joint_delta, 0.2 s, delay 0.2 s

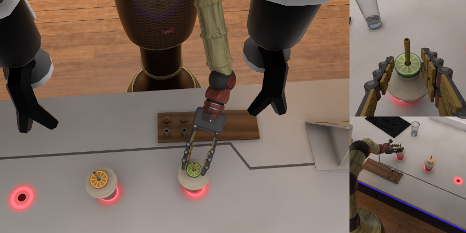R joints -5 29 55 58 -110 37 -41, 842 -80 1077, 69 -50 -52, -59 -80 -1, 47. Torso joints 426. Camera 1152 -216 2049, -45 11 -89, 27 96 -2

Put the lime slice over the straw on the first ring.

R500512504490492501510499
